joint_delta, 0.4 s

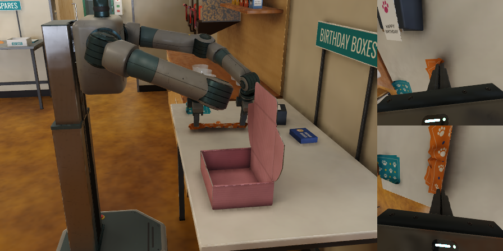R joints 72 22 -99 119 61 -58 103, 445 76 843, 2 45 -89, -4 -89 -45, 2. L joints 83 2 -109 65 79 -94 64, 668 64 842, 2 45 -89, -4 -89 -45, 2. Torso joints 743. Base. Camera 254 -1580 1474, 9 93 -36, 100 -10 -1

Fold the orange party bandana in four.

R467570490516468579458503 L477417463396497482483503 T501 B500500500
